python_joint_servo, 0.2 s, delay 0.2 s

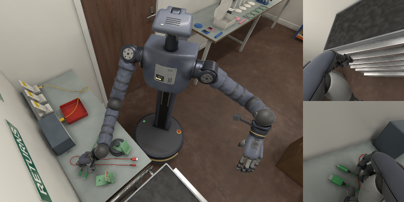R joints 38 9 -21 63 -19 -90 103, 656 -295 40, 24 2 -97, 8 -100 0, 16, tips 17 25 106, 17 69 108, 6 44 74, -10 40 66, -21 39 59. L joints 1 64 31 119 68 -93 14, 433 457 322, 0 0 -100, -100 0 0, 96, tips 15 12 123, 21 -106 124, 4 -106 125, -13 -107 122, -28 -104 102. Torso joints 758. Base. Camera 839 125 1107, -59 -16 -79, -31 95 4
right.servo_j([0.657, 0.151, -0.375, 1.094, -0.337, -1.572, 1.793])
right.gripper.move(0.016)
right.move_thumb(0.017, 0.025, 0.106)
right.move_index(0.017, 0.069, 0.108)
right.move_middle(0.006, 0.044, 0.074)
right.move_ring(-0.010, 0.040, 0.066)
right.move_little(-0.021, 0.039, 0.059)
left.servo_j([0.024, 1.121, 0.538, 2.070, 1.190, -1.630, 0.238])
left.gripper.move(0.096)
left.move_thumb(0.015, 0.012, 0.123)
left.move_index(0.021, -0.106, 0.124)
left.move_middle(0.004, -0.106, 0.125)
left.move_ring(-0.013, -0.107, 0.122)
left.move_little(-0.028, -0.104, 0.102)
torso.move(0.758)
base.move(0.000, 0.000, 0.000)

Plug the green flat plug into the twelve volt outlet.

right.servo_j([0.684, 0.136, -0.374, 1.038, -0.340, -1.545, 1.804])
left.servo_j([0.024, 1.121, 0.537, 2.069, 1.191, -1.630, 0.238])
